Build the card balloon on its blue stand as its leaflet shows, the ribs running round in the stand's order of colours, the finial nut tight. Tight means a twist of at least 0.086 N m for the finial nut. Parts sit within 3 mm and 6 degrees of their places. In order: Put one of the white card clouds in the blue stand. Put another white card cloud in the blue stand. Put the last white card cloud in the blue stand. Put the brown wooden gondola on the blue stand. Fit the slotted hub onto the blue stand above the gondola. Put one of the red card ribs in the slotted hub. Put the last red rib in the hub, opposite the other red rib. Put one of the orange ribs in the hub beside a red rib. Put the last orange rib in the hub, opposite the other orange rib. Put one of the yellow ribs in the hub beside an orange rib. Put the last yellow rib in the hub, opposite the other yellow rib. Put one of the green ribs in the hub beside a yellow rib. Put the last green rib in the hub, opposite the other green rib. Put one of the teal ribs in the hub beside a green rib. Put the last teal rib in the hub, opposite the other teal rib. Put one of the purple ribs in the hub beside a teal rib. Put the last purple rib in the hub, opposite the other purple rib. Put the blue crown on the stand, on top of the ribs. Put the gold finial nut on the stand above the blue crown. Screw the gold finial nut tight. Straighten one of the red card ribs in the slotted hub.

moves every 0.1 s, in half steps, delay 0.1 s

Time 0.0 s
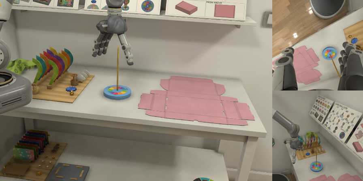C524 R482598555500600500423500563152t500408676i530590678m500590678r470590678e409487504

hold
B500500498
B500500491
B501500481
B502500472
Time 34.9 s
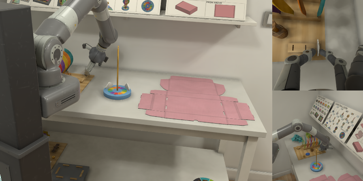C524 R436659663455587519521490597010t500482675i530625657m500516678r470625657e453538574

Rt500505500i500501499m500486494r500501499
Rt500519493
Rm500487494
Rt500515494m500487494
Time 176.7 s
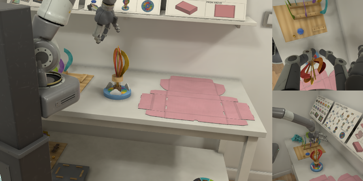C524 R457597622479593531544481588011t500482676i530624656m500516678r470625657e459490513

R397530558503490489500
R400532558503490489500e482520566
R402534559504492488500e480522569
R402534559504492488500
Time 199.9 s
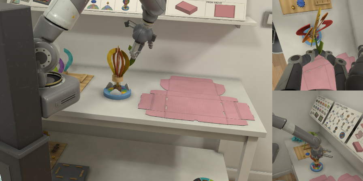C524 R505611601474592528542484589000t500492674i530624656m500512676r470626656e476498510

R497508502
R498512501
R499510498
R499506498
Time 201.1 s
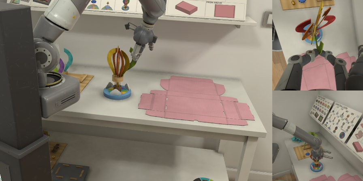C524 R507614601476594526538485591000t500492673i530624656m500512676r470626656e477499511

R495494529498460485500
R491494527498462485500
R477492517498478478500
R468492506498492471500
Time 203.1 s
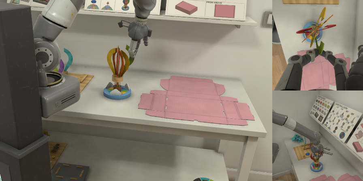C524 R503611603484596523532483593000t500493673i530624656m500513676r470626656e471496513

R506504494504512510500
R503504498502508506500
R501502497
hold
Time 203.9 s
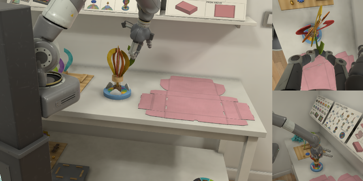C524 R504612601480594527540483590000t500493673i530624656m500513676r470626656e473496510

R502508499
R500512500499500503500
R498510501
R500506500
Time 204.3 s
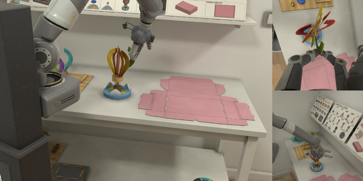C524 R504614601477593527540483590000t500493673i530624656m500513676r470626656e475498510

R503502498
R505500497
R506500498501500497500
R506500498
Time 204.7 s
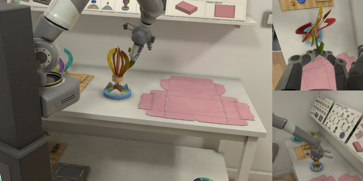C524 R505614601477593528540483590000t500493673i530624656m500513676r470626656e476498510

R505500497499500498500
R506500498498496497500
R503498512497482492500
R499496524497468488500
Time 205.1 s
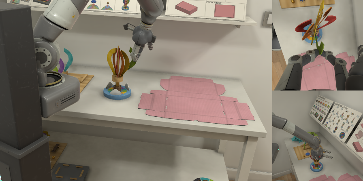C524 R506614601479594526537483591000t500493673i530624656m500513676r470626656e476498510

R494496528496460486500
R490494525497462483500
R479492516498478478500
R468492506498492471500
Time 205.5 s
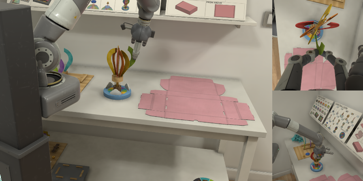C524 R505613606484597519509482598000t500493673i530624656m500513676r470626656e476500515

R468494501498498475500
R477502501499502484500
R491506501499502491500
hold
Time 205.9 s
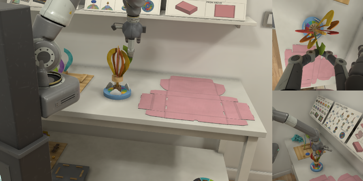C524 R500611607499598518505482598000t500494672i530624656m500514676r470626656e466494516

hold
hold
R498496497
R500488496499504503500
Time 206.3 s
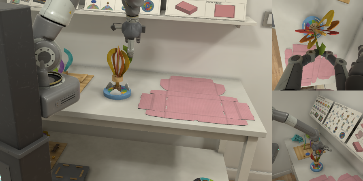C524 R500611607500598518505482598000t500494672i530624656m500514676r470626656e465494516

R506492491501514509500
R513502487502522515500
R516510485506526520500
R514510484506528520500
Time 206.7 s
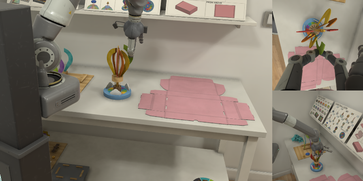C524 R501610605494598520518482597000t500494672i530624656m500514676r470626656e465494515

R512508485505524516500
R508506490505516511500
R505504492503510508500
R504504495502508506500
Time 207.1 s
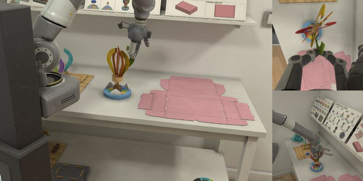C524 R504612602487596525535481592000t500494672i530624656m500514676r470626656e469495512

hold
R500500500
hold
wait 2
R502500499502500506500
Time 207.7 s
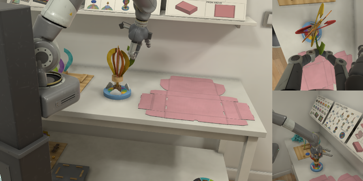C524 R504612602486596525538481591000t500494672i530624656m500514676r470626656e470495512

R502502499505498511500
R502506499
R502510499
R498510501
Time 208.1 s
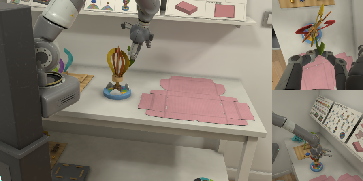C524 R504613601481594527538481591000t500494672i530624656m500514676r470626656e473496511

R500508500
R505504497
R505500497
R506500498499500498500
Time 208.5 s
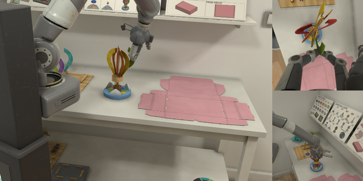C524 R504615601481594527538482591000t500494672i530624656m500514676r470626656e474497511

R508500497
R508500497499500498500
R506500498498498497500
R500498512497484492500
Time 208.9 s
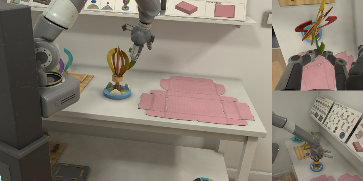C524 R506614601482595527537482591000t500494672i530624656m500514676r470626656e474497511

R496496524497468488500
R496494528498460485500
R493494526497462483500
R479492516498476478500
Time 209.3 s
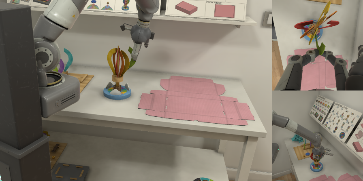C524 R506614605485596522517481597000t500494672i530624656m500514676r470626656e474498515

R468492506499492472500
R468492499498500475500
R478496499498500482500
R493502500499500491500
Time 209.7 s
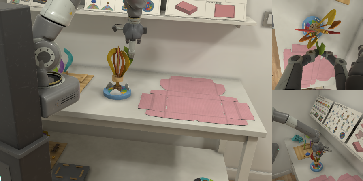C524 R500612607500598519503481598000t500494672i530624656m500514676r470626656e465494517

hold
hold
hold
R499500498503504501500
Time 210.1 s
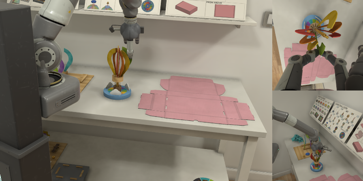C524 R500612607504598519502481598000t500494672i530624656m500514676r470626656e463493517

R498502494504508502500
R501502490503508505500
R502502492503506508500
R502504496504502510500
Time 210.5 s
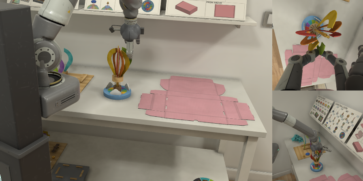C524 R499613605502598521508479598000t500494672i530624656m500514676r470626656e462492516

R502508499501500509500
R502508499500500507500
R500510500
R500510500
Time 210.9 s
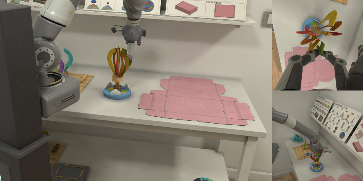C524 R500614605496598521509479597000t500494672i530624656m500514676r470626656e466494515

R500508500
R498506501501500502500
R498504501501498502500
R500502500
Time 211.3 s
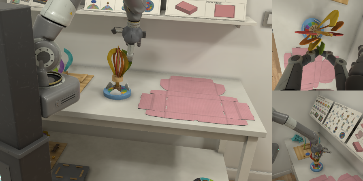C524 R500616605496597522509479597000t500494672i530624656m500514676r470626656e467494515

hold
hold
Rt500488504m500500502r500499501
Rt500486505m500500503
Rt500485505
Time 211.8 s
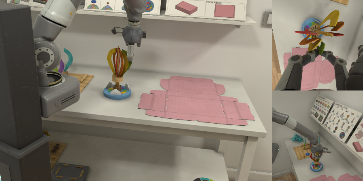C524 R500616605495597522508479597000t500493673i530624656m500514676r470626656e467495515

Rt500492502
Rt500499500
Rt500503499m500500499
hold
